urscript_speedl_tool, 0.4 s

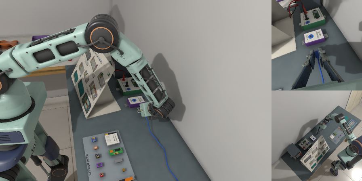R 85 662 718, -22 70 68, 95 -1 31, 15. Base. Camera 702, 5 60 80, 100 -8 0

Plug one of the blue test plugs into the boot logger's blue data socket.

speedl(in_tool([0.032, -0.010, -0.011, -0.24, -1.24, 0.46]), a=5)
rq_move(255)
set_base([0.000, 0.000, 0.000])
